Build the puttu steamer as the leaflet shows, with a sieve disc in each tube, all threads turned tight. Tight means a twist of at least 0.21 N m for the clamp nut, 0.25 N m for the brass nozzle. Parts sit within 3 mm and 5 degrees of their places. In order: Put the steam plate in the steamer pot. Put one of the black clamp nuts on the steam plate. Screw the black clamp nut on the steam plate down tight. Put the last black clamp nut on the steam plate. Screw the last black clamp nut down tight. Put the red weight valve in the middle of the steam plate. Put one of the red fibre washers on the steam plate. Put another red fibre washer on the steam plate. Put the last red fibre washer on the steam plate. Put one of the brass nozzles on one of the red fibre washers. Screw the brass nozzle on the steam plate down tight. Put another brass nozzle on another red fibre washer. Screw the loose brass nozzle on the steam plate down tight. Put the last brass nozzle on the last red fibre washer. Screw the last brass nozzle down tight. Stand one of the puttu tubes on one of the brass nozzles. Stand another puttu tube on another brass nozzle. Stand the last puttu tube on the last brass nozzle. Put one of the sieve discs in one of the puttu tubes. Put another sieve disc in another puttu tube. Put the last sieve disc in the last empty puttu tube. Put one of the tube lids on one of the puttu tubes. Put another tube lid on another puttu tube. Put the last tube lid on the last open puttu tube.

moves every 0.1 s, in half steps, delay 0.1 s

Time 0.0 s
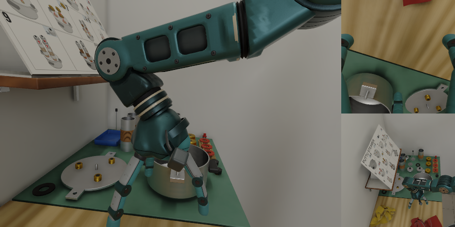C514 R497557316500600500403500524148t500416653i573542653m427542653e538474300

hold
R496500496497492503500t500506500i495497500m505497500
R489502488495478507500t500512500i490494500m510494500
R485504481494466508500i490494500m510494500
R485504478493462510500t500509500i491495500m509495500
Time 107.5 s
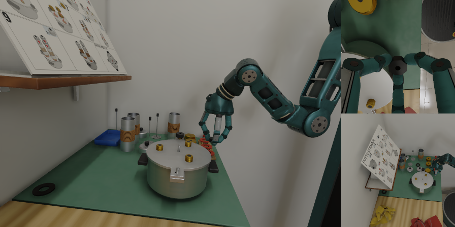C514 R539552385498600500579501439025t500479651i518510652m482510652e609531382

R442464415498470500500
R440468415498470500500
R439472415500472500500
R437476416500472500500
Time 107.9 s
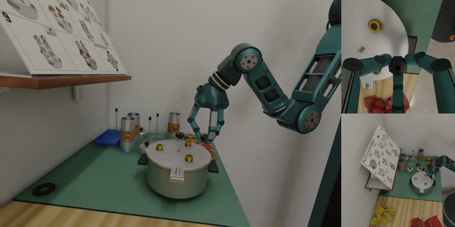C514 R527546367499600499590501457025t500479651i518510652m482510652e596526375

R437478416498472500500
R435480416498472500500
R435482420498472500500
R446488434498472500500
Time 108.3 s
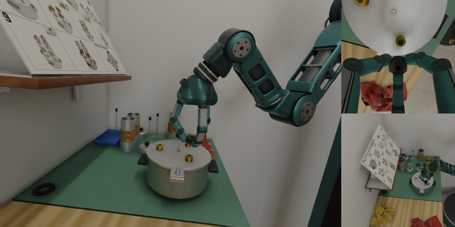C514 R514542350500600499597500476025t500479651i518510652m482510652e584518367

R459496452498472500500
R475510476498482502500
R490522492498492502500i486492493m517489490
R500520500m517489490
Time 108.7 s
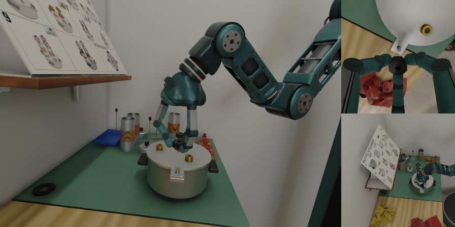C514 R508543343500600498599500489025t500479651i518510652m482510652e580515364

R500508500m517489490
R498500500500500500500m516489491
R500500500
R500502502
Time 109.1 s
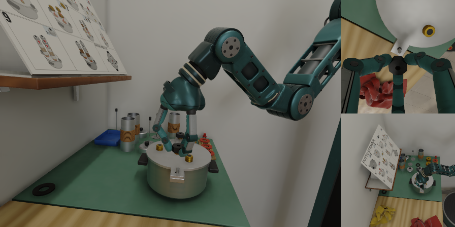C514 R508544343500600498599500489025t500479651i518510652m482510652e580515365

R502516502
R504532501500500502500
R504538501
R502534500m516489491
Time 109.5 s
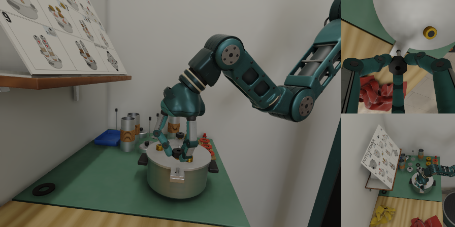C514 R508549344499600499599501489025t500479651i518510652m482510652e583517365

R502530500i486493493m516489491
R502526500i486493493m516489491
R500522500i486493493m516489491
R500520500i486493493m516489491
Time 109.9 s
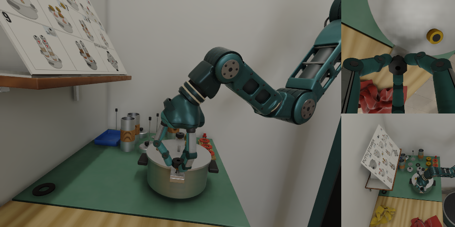C514 R508555344499600499599501489025t500479651i518510652m482510652e584518366

Ri486493493m516489491
Ri485493493m516489491
Ri486493493m516489491
Ri486493493m516489491
R500504500502502500500i486493494m516489491
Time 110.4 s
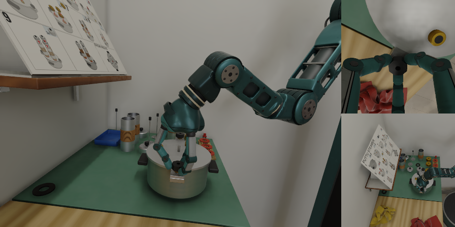C514 R508556344499600498599501489025t500479651i518510652m482510652e585518366

R500504500502516500500i486493494m516489491
R500504500500530500500i486493494m516489491
R500504500500538500500i485493493m516489491
R500504500500540500500i485493493m516489491
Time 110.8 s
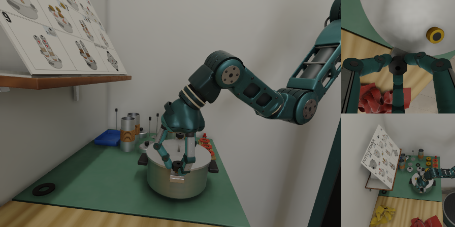C514 R508556343499600499597501476025t500479651i518510652m482510652e584518365

R500504500500542500500i485493493m516489491
R500504500500542498500i485493493m516489491
R500504500500542498500i485493493m516489491
R500504500502540500500i485493493m516489491
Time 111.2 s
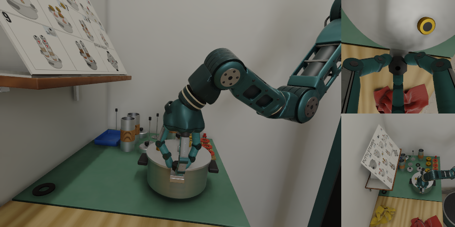C514 R509556343499600499586501450025t500479651i518510652m482510652e582515362

R500504500502540500500i485493493m516489490
R500504500500542500500i485493494m516489491
R500504500500542498500i485493493m516489491
R500504500500540498500i485493493m516489491
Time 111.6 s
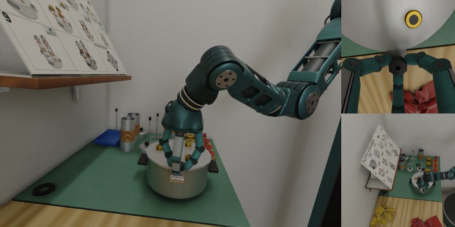C514 R509556343498600499569501427025t500479651i518510652m482510652e579512359

R500504500500540500500i485493493m516489491
R500504500500542500500i485493493m516489491
R500504500502542500500i485493493m516489491
R500504500502542498500i485493493m516489491
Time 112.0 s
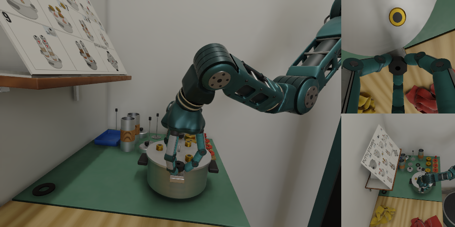C514 R509556343498600500546500411025t500479651i518510652m482510652e575508357

R500504500500542498500i485493493m516489491
R500504500500542500500i485493493m516489491
R500504500500540500500i485493493m516489491
R500502500500538500500i485493493m516489491
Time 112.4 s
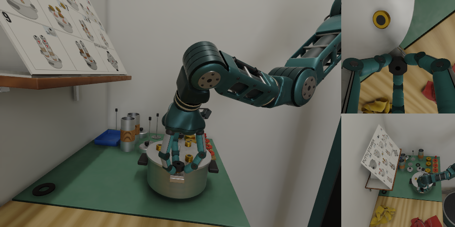C514 R509556343498600501519501402025t500479651i518510652m482510652e571503355

R500502500500526498500i485493493m516489491
Ri485493493m516489491
Ri485493493m516489491
Ri485493493m516489491
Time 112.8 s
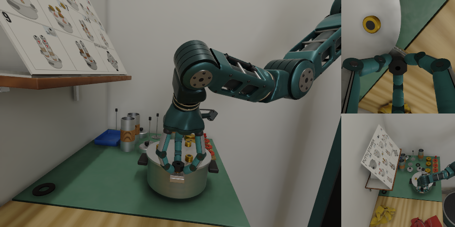C514 R509556343499600501504501400025t500479651i518510652m482510652e569501354

Rt500508497i489495496m512491494
Rt500503499i496498499m504497498
Rt500499500i501500500m499500500
R500504500t500499500
Rt500498500i502501500m499501500
Rt500498500i502501500m498501500
Rt500494500i506503500m495503500
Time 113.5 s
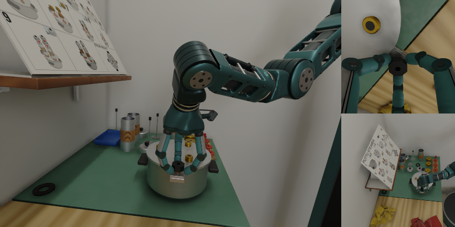C514 R509557343499600501504501400030t500477652i520512652m480512652e569501355

Rt500494500m494503500
hold
hold
Rt500499500i501501500
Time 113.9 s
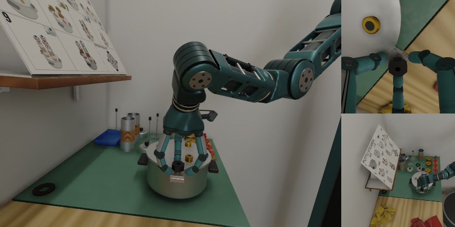C514 R509557343499600501504501400042t500471652i525515652m474515652e569501355

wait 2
R498494500
R498492498498500498500
R498492498
R500498500500500498500
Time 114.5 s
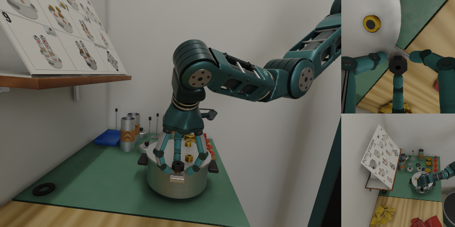C514 R508556343500600500504500400043t500470652i526515652m474515652e568500355

hold
hold
Rt500501500i499499500m502499500
Rt500502500i496498499m504498499
Rt500501500i499499500m501499500
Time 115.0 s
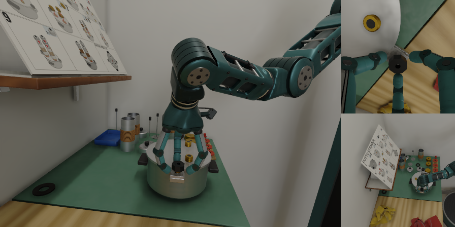C514 R508555343500600500504500400041t500471652i525514652m475514652e568500354

R500500500500492500500t500503500i496498499m504497499
R500502500500454500500t500507498i491495497m510494497
R500502500500414500500t500501500i499499500m502499500
R502500502500390500500t500498501i503502501m497502501
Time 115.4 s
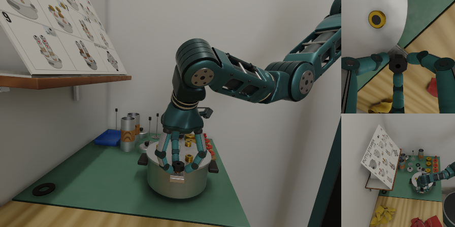C514 R508556343501600500534500406029t500476651i520511651m482511651e573505356

R500498502500386500500t500496502i506503502m493504502
R500500502500384502500
R500500502498386502500t500502500i499499500m502499500
R500502502498386500500t500506500i496498500m504498500
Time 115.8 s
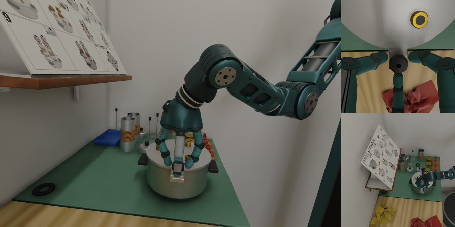C514 R508556343500600500592500460039t500472653i525514652m476514652e582516362

R500500502500394500500
R500500502500430502500t500505500i496498500m504498500
Rt500503500i496498500m504498500
R500502500t500501500i499500500m501500500
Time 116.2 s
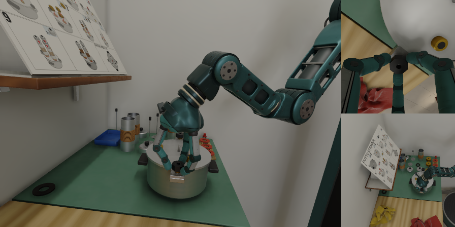C514 R508555343499600500600501510029t500478653i520512652m480511652e585519367

R500502500500508498500t500505498i495497498m505497498
R500502500500544498500t500508496i491495495m509495495
R500502500500586498500t500510495i489493494m511494494
R502500498500610500500i489493495m512493494
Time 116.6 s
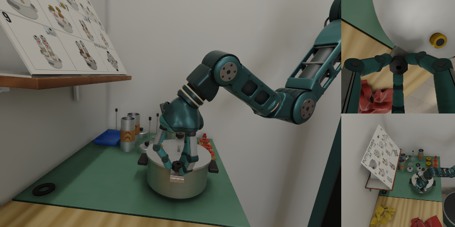C514 R508556343501600500598499481026t500480652i519511651m481511652e583517365

R502498498502616500500t500510495i488493494m513492493
R500498498502616500500t500512495i486492493m514492493
R500498498502618500500
R499498496502616502500m514492493
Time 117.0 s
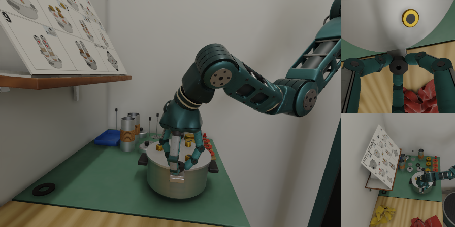C514 R508556344501600499553499415025t500480652i519511651m482511651e576509358

R499498496502608500500t500509497i489494495m511494495
R500498498502572500500t500503499i496498499m504498499
Rt500500499i501500500m499500500
R497498496500506500500t500499500i501501500m499501500
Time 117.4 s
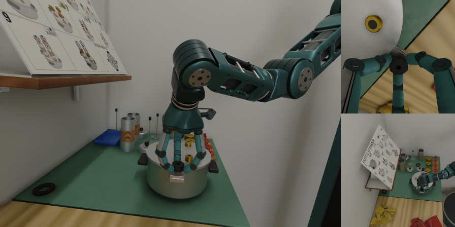C514 R508556344500600500504500400027t500479652i519511652m481511652e569500355

R500498498498492500500t500498500i502501500m498501500
R500498498498454500500t500498500i502501500m498501500
R500500498500414500500t500497499i503502500m497502500
R500502500502390500500i502501500
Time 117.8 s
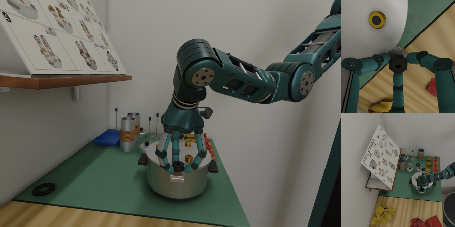C514 R508556343500600499534499406033t500475652i522513652m479512652e573505356

R502500502500386500500i501500500
R503500504500384500500t500498500i501500500m498501500
R500500502500384500500t500501501i499499501m501499501
R500502502500386502500t500503501i497498501m503498501
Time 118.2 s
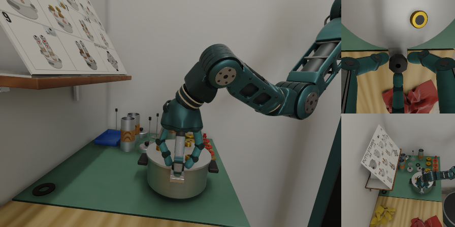C514 R508556343501600500592499460037t500474652i523513652m477513652e582515362

R498500502498394502500
R500500502498432500500t500505500i495497500m505497500
R500500500500472500500t500502499i497498498m503498498
R500502500t500505498i492495496m507496497
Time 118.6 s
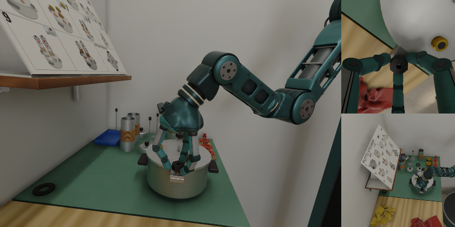C514 R508555343500600500600500510028t500478652i520512653m481511653e584518367

R500502500500508500500t500508496i488493494m511494494
R500500500500546500500
R500500500500586500500
R500500500500610500500t500507497m511494495
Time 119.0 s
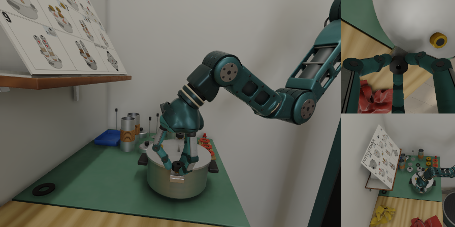C514 R508556343500600500598500480026t500479651i519511652m482510652e584517365

R500498498500616500500t500508497i487492494m513493494
R500498498500616500500t500510496i485491493m514492493
R500498498502616500500i485491492
R500498498502616500500
